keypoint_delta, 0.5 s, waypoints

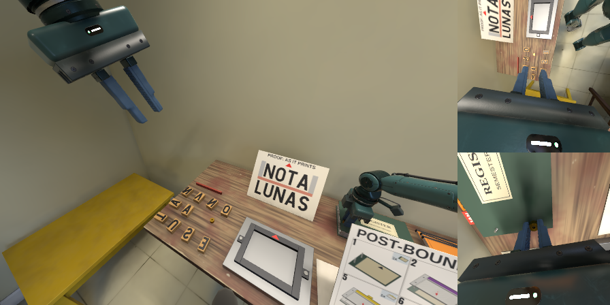R 457 539 355, -1 100 0, -42 0 -91, 16. L -140 78 258, 32 93 17, -55 33 -77, 24. Base. Camera 591, 0 54 84, 100 0 0

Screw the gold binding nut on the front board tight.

R500501500505500468495500531 L500500500 B500500500
